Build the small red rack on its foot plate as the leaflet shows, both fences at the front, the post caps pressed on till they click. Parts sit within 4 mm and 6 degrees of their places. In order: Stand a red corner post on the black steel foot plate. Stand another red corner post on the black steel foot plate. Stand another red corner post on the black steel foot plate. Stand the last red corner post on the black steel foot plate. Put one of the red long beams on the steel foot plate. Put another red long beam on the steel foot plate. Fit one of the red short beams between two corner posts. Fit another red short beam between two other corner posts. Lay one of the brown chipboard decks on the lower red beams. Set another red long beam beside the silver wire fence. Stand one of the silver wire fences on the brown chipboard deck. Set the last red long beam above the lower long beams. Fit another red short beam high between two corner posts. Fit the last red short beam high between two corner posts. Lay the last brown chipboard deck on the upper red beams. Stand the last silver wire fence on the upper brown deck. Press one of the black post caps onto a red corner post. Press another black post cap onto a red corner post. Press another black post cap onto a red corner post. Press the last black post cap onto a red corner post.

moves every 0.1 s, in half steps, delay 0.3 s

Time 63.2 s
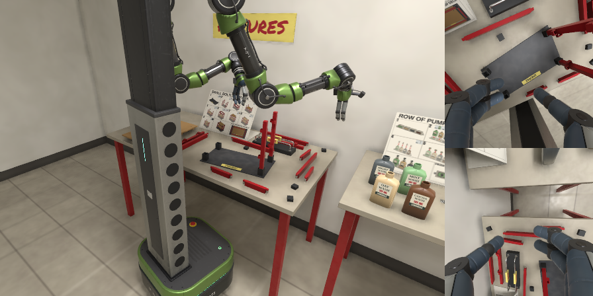C527 R640607560518597515453522415043t500469645i512530646m488529646e538573523 L520609612503599484546484413043t500530645i512470646m488470646e433581598

B498537575
B498535571
B498532565
B498529558
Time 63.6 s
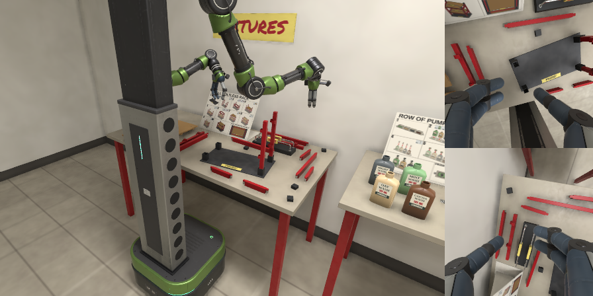C527 R617607613514597518473522406043t500469645i512530646m488529646e526573554 L488609636507599485565484425043t500530645i512470646m488470646e407581603

B499524548
B499518536
B500511524
B500505511
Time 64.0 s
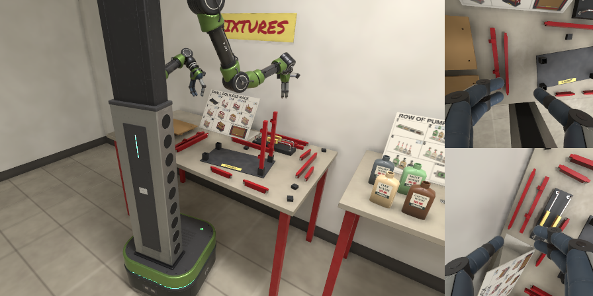C527 R589607652511597520491521403043t500469645i512530646m488529646e511573576 L457609651510599486578484439043t500530645i512470646m488470646e385581603

hold
hold
hold
hold
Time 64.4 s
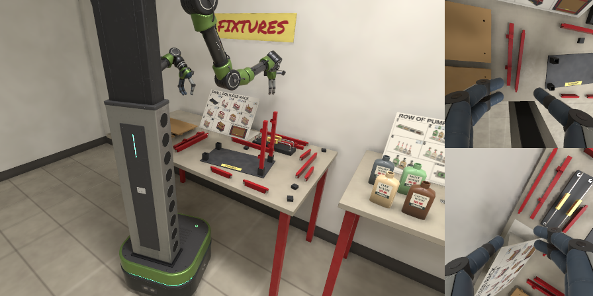C527 R578607664510597521497521402043t500469645i512530646m488529646e507573581 L447609655511599487581484444043t500530645i512470646m488470646e380581603

hold
hold
R497502499 L497502499
R499510498e503510501 L499512498e501512502
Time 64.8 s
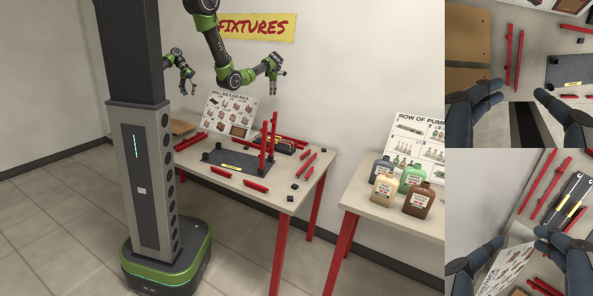C527 R580607663509597521497522402043t500469645i512530646m488529646e508573580 L448609654510599487581484444043t500530645i512470646m488470646e381581603

R499522498e501524502 L499524498e501524502
R499536498e501538502 L499536498e501538502
R497546499e501546502 L497546499e501548502
R496558499e500552500 L497558499e500552500
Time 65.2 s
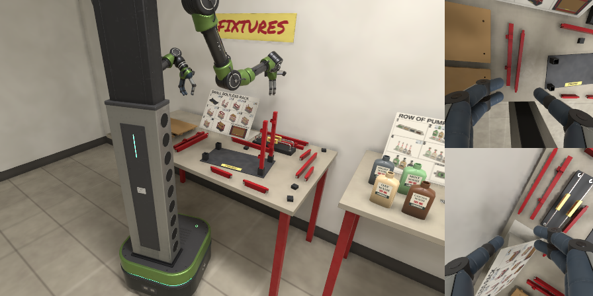C527 R579608663509597521497522402043t500469645i512530646m488529646e508574580 L448611654511599487581484444043t500530645i512470646m488470646e381582603

R496562499e500554500 L496564499e500554500
R497560499e500554500 L497562499e500554500
R497554499e501554502 L497556499e501554502
R497552497e501554502 L497554499e501554502
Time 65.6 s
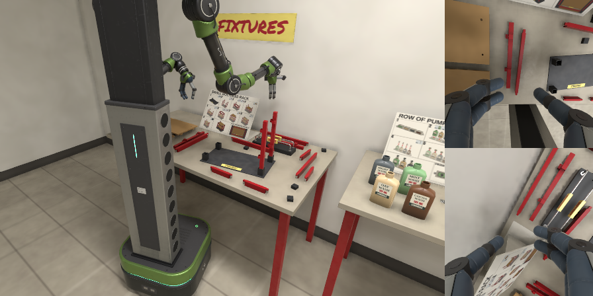C527 R579616663509597521497522402043t500469645i512530646m488529646e507582580 L448619654510599487581484444043t500530645i512470646m488470646e380590602

R497554497e501554502 L497554499e501554502
R497552499e501554502 L497552499e501554502
R497552499e503554501 L497554499e501554502
R497550499e503554501 L497552499e501554502
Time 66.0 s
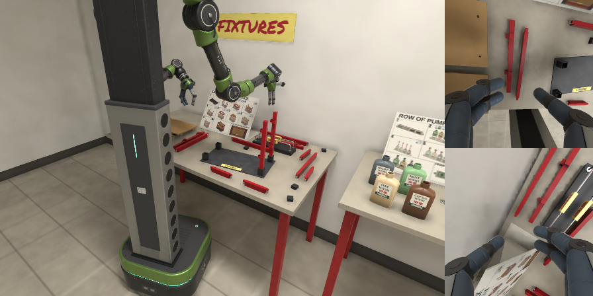C527 R579626663509597521497522402043t500469645i512530646m488529646e507591580 L448628654510599487581484444043t500530645i512470646m488470646e380599602

R497550499e503554501 L497552499e501554502
R497552499e501554502 L497552499e501554502
R497550499e501554502 L497552499e501554502
R497552499e501554502 L497554499e501554502
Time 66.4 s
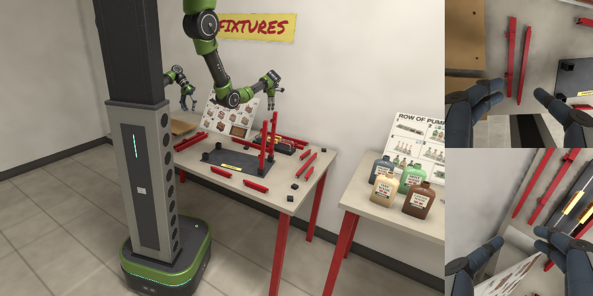C527 R579635663509597521497522402043t500469645i512530646m488529646e507600580 L448637654511599487581484444043t500530645i512470646m488470646e380608602

R497552499e501554502 L497554499e501554502
R497554499e501554502 L497554499e501554502
R497552499e501554502 L497552499e501554502
R497552499e501554502 L497554499e501554502
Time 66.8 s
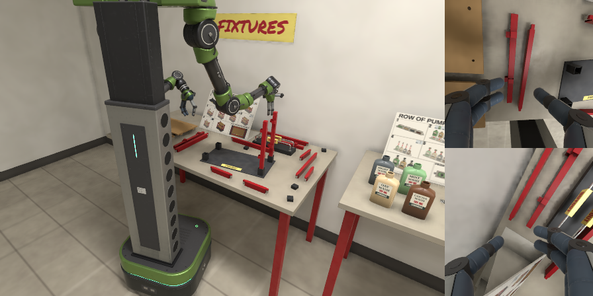C527 R579643663509597521497522402043t500469645i512530646m488529646e507609580 L448646654511599487581484444043t500530645i512470646m488470646e380616602

R497552499e503554501 L497552499e501554502
R499552498e503554501 L497554499e501554502
R499552498e503554501 L497552499e501554502
R499548498e503554501 L497550499e501554502
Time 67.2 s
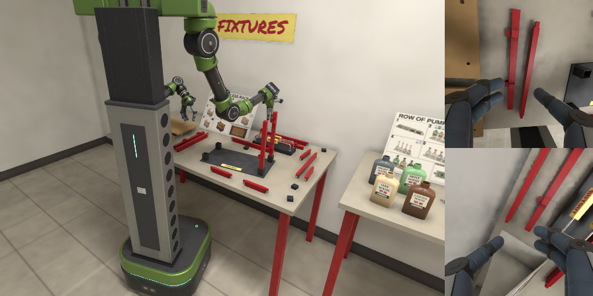C527 R579652663509597521497522402043t500469645i512530646m488529646e507618580 L448655654510599487581484444043t500530645i512470646m488470646e380625602

R497542499e503554503 L497544499e503554503
R497532499e503546503 L499534498e504546505
Re503530503 L499520498e503532503
hold
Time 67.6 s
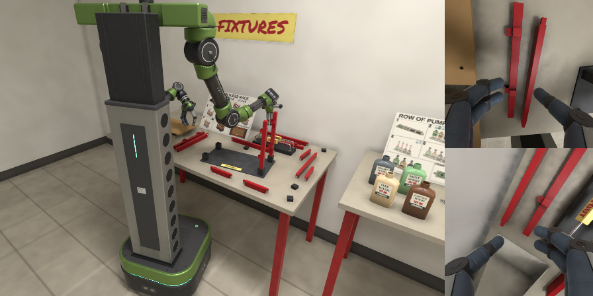C527 R579661663509597521497522402043t500469645i512530646m488529646e507626580 L448663654510599487581484444043t500530645i512470646m488470646e380634602

hold
R497500499
hold
hold
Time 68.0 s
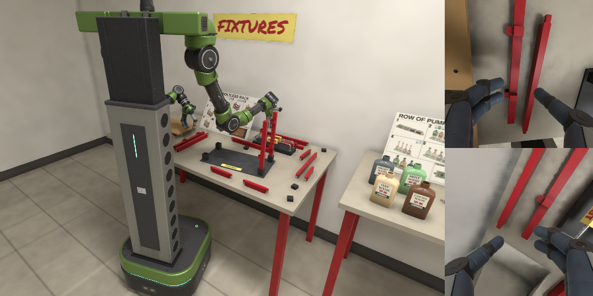C527 R579664663509597521497522402043t500469645i512530646m488529646e508630581 L448666654510599487581484444043t500530645i512470646m488470646e381638603

R513500487495510504500 L497502499
R530498475489520510500 L497504499
R550498460482532515500 L497506499
R563498450475540519500 L499508498
R570498443471546522500 L499512498
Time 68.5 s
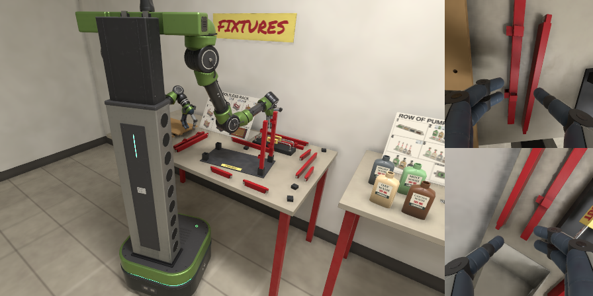C527 R581664662508598519492519402043t500469645i512530646m488529646e509630581 L448667654511599487581484444043t500530645i512470646m488470646e381638603

R573496442471550522500 L499516498
R572498438471552522500 L499526496
R568504439471550520500 L499532496
R558524447474542517500 L499534496
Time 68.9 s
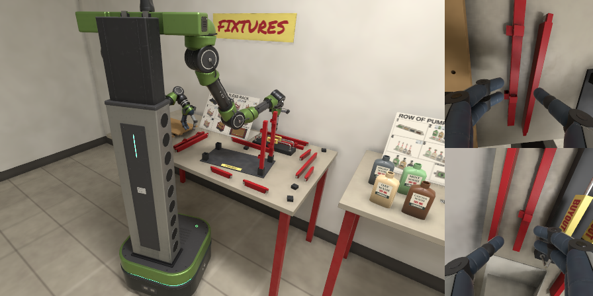C527 R592665653499600503468503405043t500469645i512530646m488529646e518624585 L448669654511599487581484444043t500530645i512470646m488470646e380638602

R546546460481532513500 L499532496
R527556474488520508500 L497522497
R512552485
R503534495
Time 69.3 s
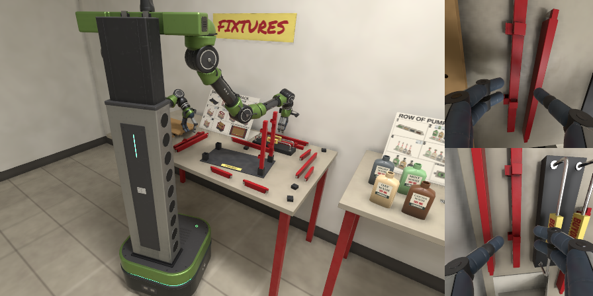C527 R602668644487599491446485417043t500469645i512530646m488529646e527617588 L449674654510599487581484444043t500530645i512470646m488470646e380638601

R497518499499502498500
hold
hold
R497498499
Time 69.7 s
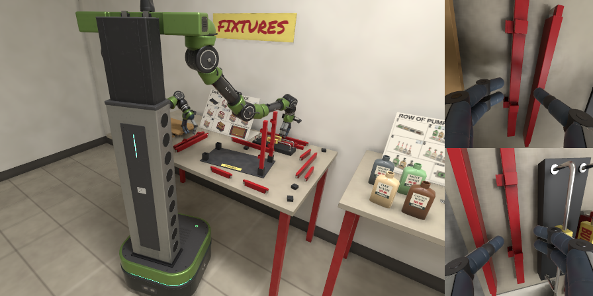C527 R604675643485598489443482420043t500469645i512530646m488529646e529616588 L448675654510599487581484444043t500530645i512470646m488470646e379638601

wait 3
R497496499
hold
hold
R495520497t500505500i500496500m500496500 L500522500500498500500t500495500i500504500m500504500
R495544497 L501546502
R493560498i500496500 L501560502i500504500m500504500
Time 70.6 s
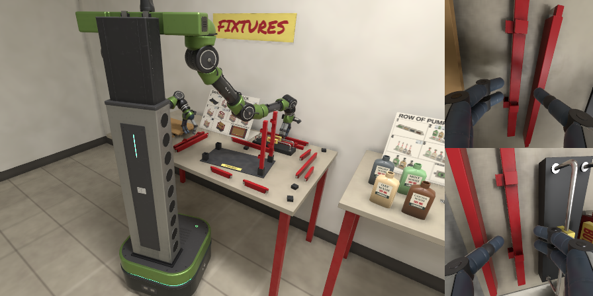C527 R604675643486598489443482420043t500469645i512530646m488529646e528616588 L448675654510599487581484444043t500530645i512470646m488470646e379638601

R496558499t500505500i500496500m500496500 L498560501t500495500i500504500m500504500
R498540501500500500500i500496500 L498542501i500504500m500504500
R497522499t500504500i500496500m500496500 Lt500495500i500504500m500504500
R497506499t500504500i500496500m500496500 Lt500495500i500504500m500504500
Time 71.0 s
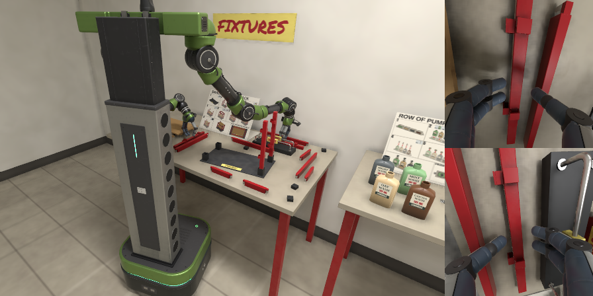C527 R603682642485598489443482420035t500474645i512526646m488526646e529616588 L449682654510599487582484444035t500526645i512474646m488474646e379638600

Rt500504500i500496500 Li500504500m500504500
Rt500504500i500496500m500497500 Lt500496500i500504500m500504500
Rt500504500i500496500m500497500 Lt500496500i500504500m500504500
Rt500504500i500496500m500497500 Lt500501500i500504500m500504500
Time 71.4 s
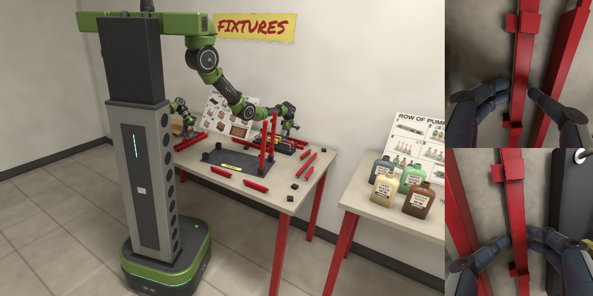C527 R603686643485598489443482420025t500479645i512521646m488521646e529616589 L449686654510599487582484444024t500520645i512479646m488479646e379638600

Rt500499500i500496500m500497500 Lt500501500i500504500m500504500
R497496499i500501500m500497501 L497496499t500494498i500503499m500503499
R497490499m500496501 L497492499t500482493i500510496m500510496
R497474499m500496500 L497474499t500473487i500517493m500517493
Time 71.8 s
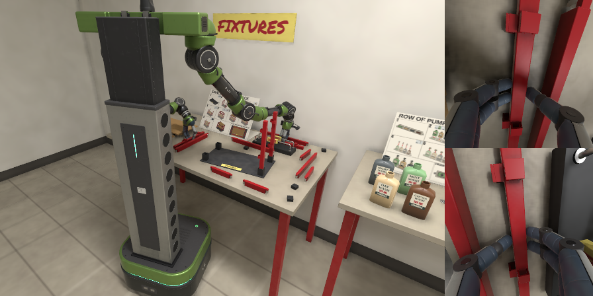C527 R603686643485598489443482420018t500482645i512517647m488518646e529616589 L449686654510599487582484444019t500519646i512483646m488483646e379638600

R497452499t500510496i500492497m500493497 L497452499t500474486i500520491m500520491
R497416499t500520491i500483494m500486493 L497416499i500522490m500522490
R497392499t500527486i500478491m500481491 L497394499t500476488
R497408499t500519490 L497410499t500477488
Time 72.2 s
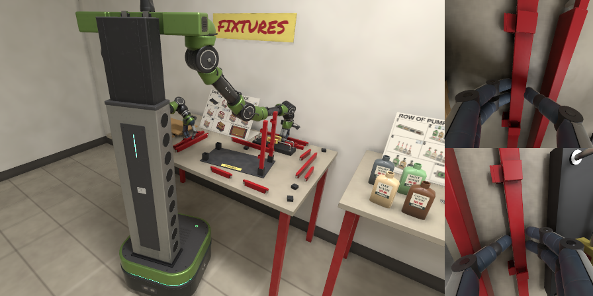C527 R603683643485598489443482420017t500482645i512517646m488514646e528616588 L449683654510599487582484444014t500514644i512483646m488483646e379638600

Rt500489507i500507505m500507505 L497446499498500501500
Rt500490508i500505505m500505505
Rt500492507m500503504
Rt500499503i500499502m500498502
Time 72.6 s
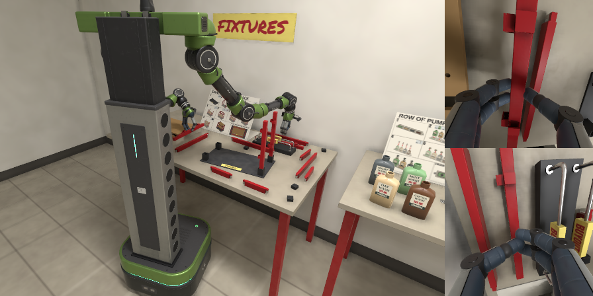C527 R603670643486598489442483420000t500498639i512505642m488505642e528617588 L448670654511599487582484444014t500514644i512483646m488483646e380638602

Rt500498501i500502501m500502501
R501496502501500497500t500488500i500512500m500513500 L494492515508502504500
R507494508503500497500t500480500i500521500m500521500 L489484537518504509500
R507502508506500494500t500482500i500519500m500519500 L483472564532508513500
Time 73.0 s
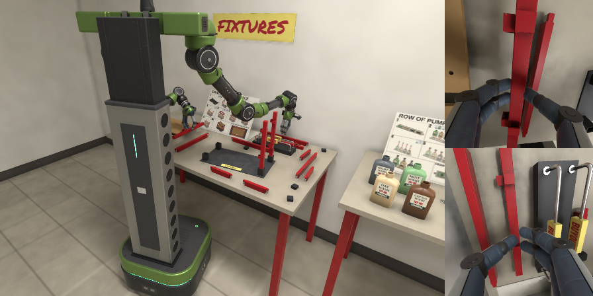C527 R603669643485598489443482420001t500490646i512508647m488508647e528616588 L449669654510599487582484445014t500514644i512483646m488483646e380638602

R505516503508500493500 L478462585543510515500
R498530494 L474460587546510517500
R494536487507502496500 L475460576539510517500
R494530487 L479470551527508512500t500478489m500523490
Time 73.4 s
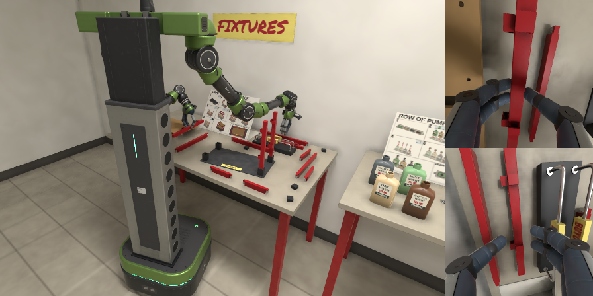C527 R604670644488599491442486420041t500470646i512528647m488528647e528617588 L446666663504600500580497440014t500514644i512483646m488483646e383637606

hold
L493492511508502504500
hold
hold
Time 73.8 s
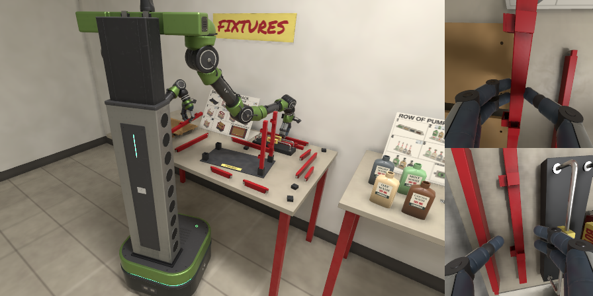C527 R604675643489599494441489420044t500469646i512530647m488530647e526619586 L443661674498598518577513438014t500514644i512483646m488483646e385636609

R497498499
R496506499t500505500i500495500m500494500
R494528500
R491552499t500505500i500495500m500494500
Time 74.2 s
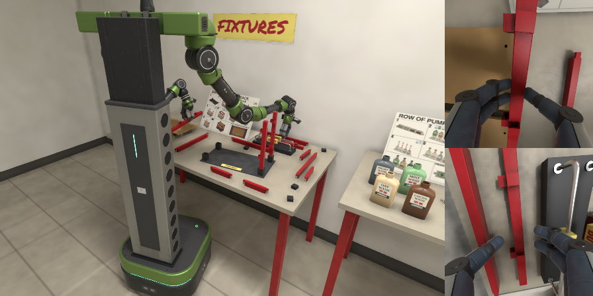C527 R604675642489599494441489420044t500469646i512530647m488530647e526619586 L443661674497598519577515438014t500514644i512483646m488483646e385636609

R493564498t500505500i500495500m500494500
R495560497t500505500i500495500m500494500
R497538499t500505500i500495500m500494500
R497518499t500505500i500494500m500494500
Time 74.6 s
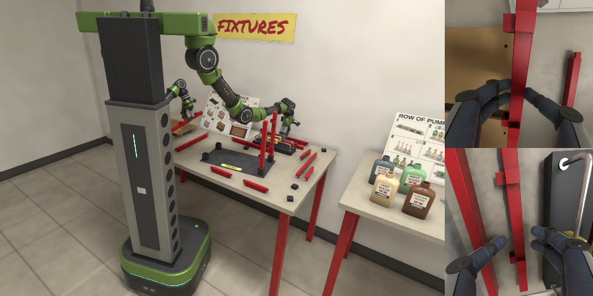C527 R603682642489599494441489420032t500475646i512525647m488523647e526619586 L443661674497598519577515438014t500514644i512483646m488483646e385636609

Rt500505500i500494500m500494500
Rt500505500i500494500m500499500 Lt500478490i500523489m500523489
Rt500505500i500494500
Rt500502499i500498499m500496499
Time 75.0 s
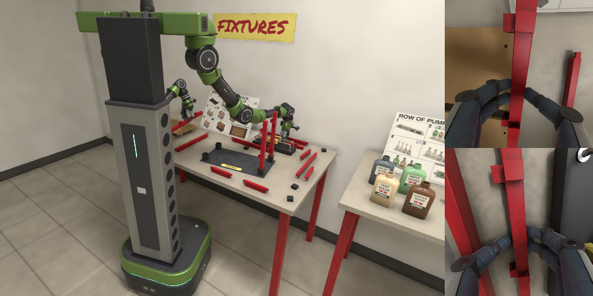C527 R603687643490599494441489420020t500481646i512518647m488517647e526619586 L443661674497598519577515438014t500514644i512483646m488483646e385636609

Rt500512495i500490496m500487495
Rt500522489i500482491m500479491
R497498497t500527486i500478490m500476489
R497490497m500477490
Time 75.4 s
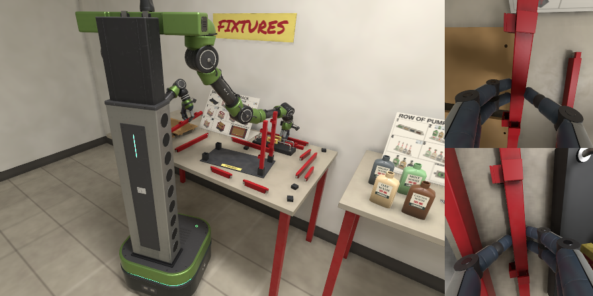C527 R603687643490599494441489420016t500483645i512516647m488516647e526619586 L443661674497598519577515438014t500514644i512483646m488483646e385636609

R497470497t500525487
R497444499
R498404501
R499378496499498498500 L491494499506504500500
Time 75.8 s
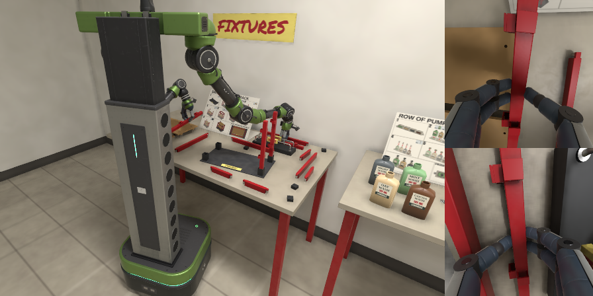C527 R603686642489599494441489420014t500484644i512515646m488515647e525619586 L443661674497598519577515438014t500514644i512483646m488483646e385636609

R503372482496496495500 L473490496527516506500
R506382466491492492500 L454484494546530512500
R510396448485490488500 L437482494558542517500
R514404434482488485500 L424484494559550520500
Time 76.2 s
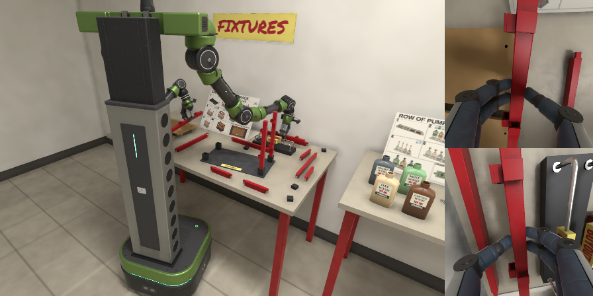C527 R603670642491599494442490419014t500484644i512515646m488515647e525620585 L442660674497597523575518436014t500514644i512483646m488483646e384637607

R517410423479486482500 L414490495556556524500
R517414417476486478500 L406496495549562528500
R519420411475484477500 L400502497542566532500
R519424405473484475500 L396508497535568535500
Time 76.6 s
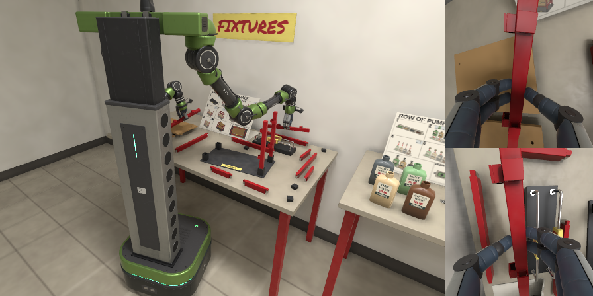C527 R606654632499599485446487417014t500484644i512515646m488515647e525620584 L431658674498584553554546430014t500514644i512483646m488483646e375639594

R517428399473484475500 L395510495527570537500
R517432398471484476500 L392512493521572539500
R516434396471484476500 L392510492516572541500
R515438394472484478500 L390510492513572544500
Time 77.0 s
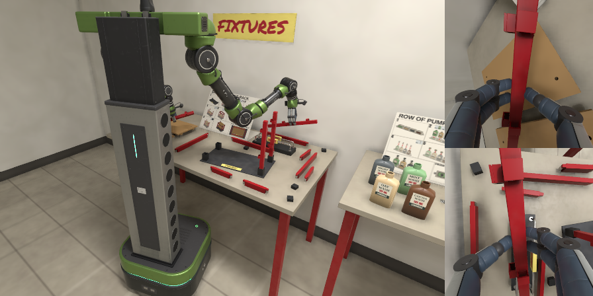C527 R610642617515595472452482414014t500484644i512515646m488515647e524622581 L415659675508572569517568428014t500514644i512484646m488484646e366639580

R513440393472484478500 L389508490507572546500
R510444391472486480500 L389506488501570546500
R504450391470486480500 L390504486495570548500
R500454392471488482500 L391500483491568549500
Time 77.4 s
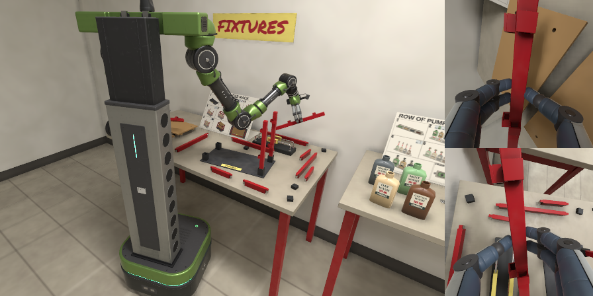C527 R613632600530587460457475413014t500484644i512515646m488515647e522625576 L398660674520569569472572436014t500514644i512484646m488484646e364637569

R492460393472488486500 L390498480485566549500
R484468394473490488500 L391494475479564551500t500478490m500523489
R472476396474492492500 L393492468475562551500
R462484399475492496500 L395490463468560551500
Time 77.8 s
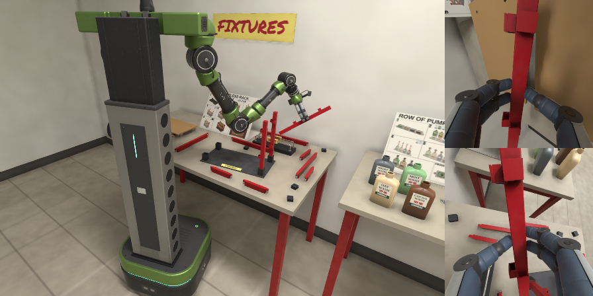C527 R614625583542576450460466415014t500484644i512515646m488515647e519627571 L381661671526578557433557453014t500514644i512484646m488484646e368637567

R453490402477494499500 L398490458464556550500
R447496404477496501500 L400488453458554552500
R442502408478498503500 L404484452454550551500
R436506409480500502500 L406482451450548552500
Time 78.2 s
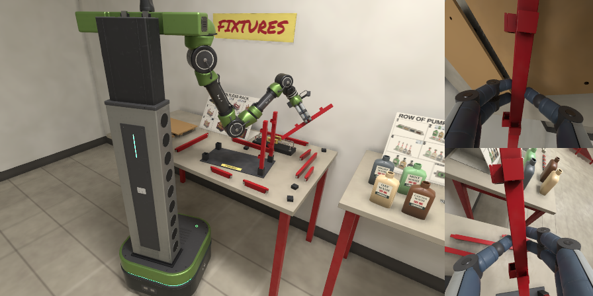C527 R609622566547567442463456418014t500484644i512515646m488515647e513631565 L364660665519592536408529474014t500515644i512484646m488484646e372638570

R433508413480502504500 L410480450447544551500
R432510415478502505500 L413478449447542549500
R431512418479502507500 L415474448445542550500
R432512423481502506500 L422474450446538547500
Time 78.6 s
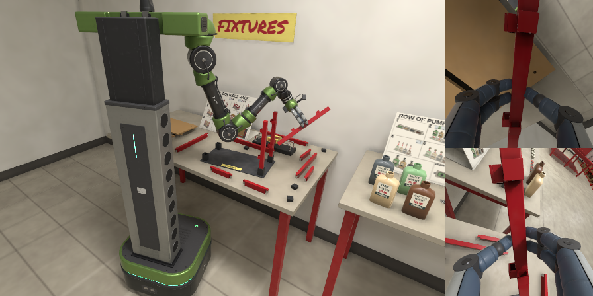C527 R600622551547560435465446424014t500484644i512515646m488515647e504635561 L349658656497600507400498497014t500515644i512484646m488484646e372638574

R442510433483504506500 L433478457451532542500
R453508448487504504500 L449482468462524532500
R470504468 L468488481477516520500
hold
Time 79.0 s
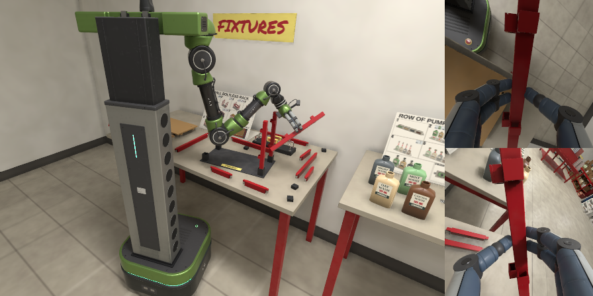C527 R589624538544555429466437430014t500484644i512515646m488515647e493638557 L335654647471594481406475523014t500515644i512484646m488484646e372638574

hold
hold
hold
L499500498500500500500
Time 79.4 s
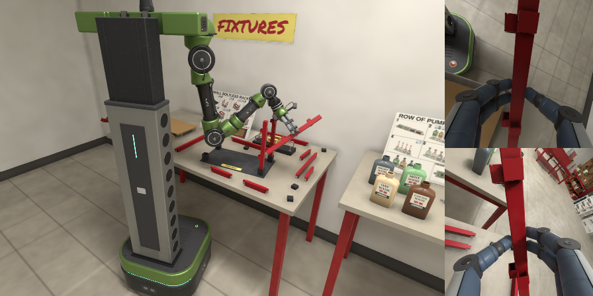C527 R586625535543553426466434433014t500484644i512515646m488515647e490638556 L331653645461589475410470532014t500515644i512484646m488484646e372638573

hold
hold
L499502498
hold
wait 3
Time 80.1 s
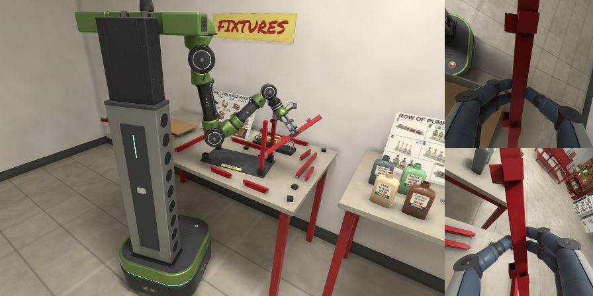C527 R586625535542553426466434433014t500484644i512515646m488515647e490638556 L331653645461589474410470532014t500515644i512484646m488484646e372638572

R497494499 L497494499
R497486499e500488500 L497484499e501488502
R499472498e500474500 L497472499e501474502
R499458498e500458500 L499458498e500458500
R499444498e504450501 L499446498e499450503
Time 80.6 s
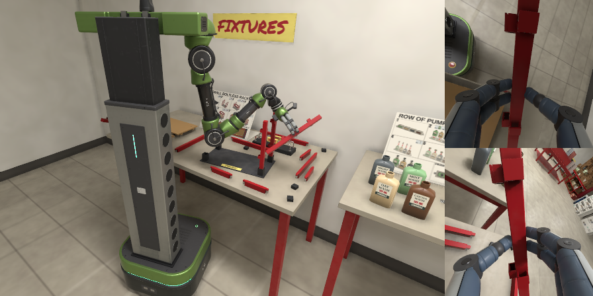C527 R586625535542553426466434433014t500484644i512515646m488515647e490638557 L331653645461589474410470532014t500515644i512484646m488484646e372638572

R497434499e507446502 L499436498e499448504
R497432499e509444501 L500434500e500446506
R497438499e504444501 L498438501e499446504
R497442499e502444499 L498442501e499444503
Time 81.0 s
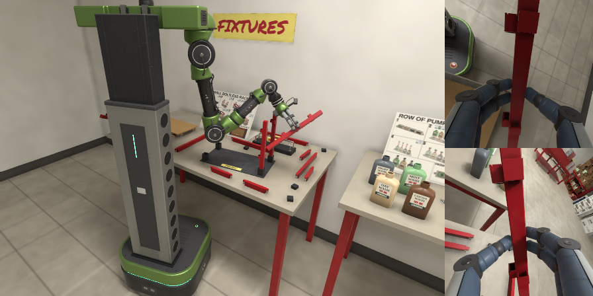C527 R586617534543553426466434433014t500484644i512515646m488515647e491631557 L331645645461589474410470532014t500515644i512484646m488484646e372631573

R497442499e500444500 L497442499e501444502
R497444499e498444501 L499444498e500444500
R497444499e500444500 L499444498e500444500
R497442499e500444500 L499444498e500444500
